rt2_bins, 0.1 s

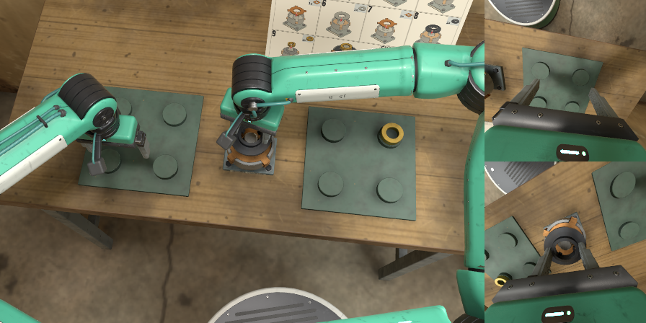R 537 22 122, 0 0 -100, 48 88 0, 53. L 539 292 122, -1 0 -100, 25 97 0, 102. Camera 144 94 1049, 34 -5 -94, -14 -99 0

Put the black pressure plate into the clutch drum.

0 128 128 126 128 128 128 152 128 128 128 128 128 128 19
